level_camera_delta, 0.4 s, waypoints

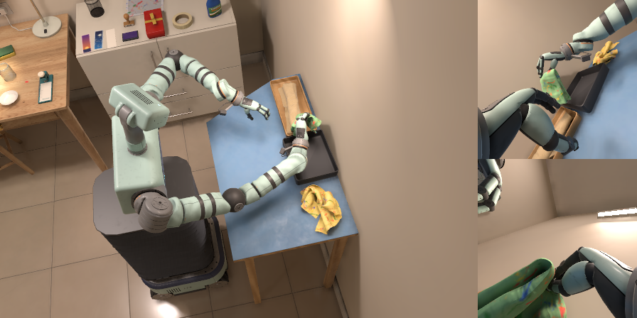R 144 1416 1056, 38 31 87, -7 -93 36, 0, tips 12 29 106, 17 43 106, 3 41 106. L -44 1484 1112, 33 94 -8, -91 34 23, 58, tips 13 -4 104, 18 -74 105, 3 -74 105. Base. Camera 1616, -7 85 52, 100 9 0

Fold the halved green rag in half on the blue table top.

R496510525503501499500t501515495i499491497m501495497 L500500500500500500499t499500500i500500500m500500500 B500500500
